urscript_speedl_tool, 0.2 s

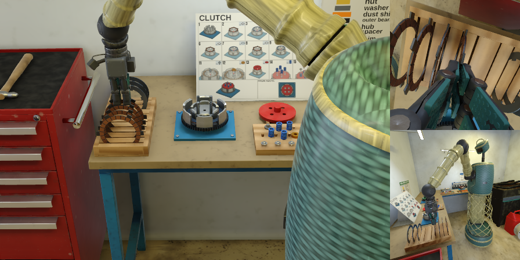R -238 761 1408, 1 100 0, 3 0 100, 3. Base. Camera 895, -1 53 85, 100 3 0

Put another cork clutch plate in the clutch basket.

speedl(in_tool([-0.001, -0.001, -0.126, 0.00, 0.00, 0.00]), a=5)
rq_move(255)
set_base([0.000, 0.000, 0.00])
